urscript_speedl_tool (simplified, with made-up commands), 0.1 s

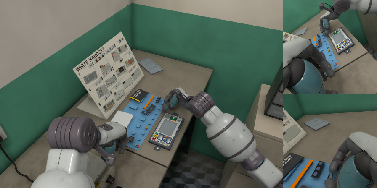R 114 778 816, -65 73 21, 32 1 95, 7, tips 24 37 133, 27 75 135, 9 53 85. L -84 632 424, 0 100 0, -45 0 -89, 30, tips 21 -33 153, 30 -83 155, 6 -83 154. Base. Camera 786, 0 66 75, 100 0 0

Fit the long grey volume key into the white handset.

right: speedl(in_tool([0.028, -0.001, -0.030, 0.00, 0.00, 0.00]), a=5)
right: rq_move(255)
right: set_thumb([0.000, 0.000, 0.000])
right: set_index([0.000, 0.000, 0.000])
right: set_middle([0.000, 0.000, 0.000])
left: speedl(in_tool([0.000, 0.000, 0.000, 0.00, 0.00, 0.00]), a=5)
left: rq_move(190)
left: set_thumb([0.000, 0.000, 0.000])
left: set_index([0.000, 0.000, 0.000])
left: set_middle([0.000, 0.000, 0.000])
set_base([0.000, 0.000, 0.00])
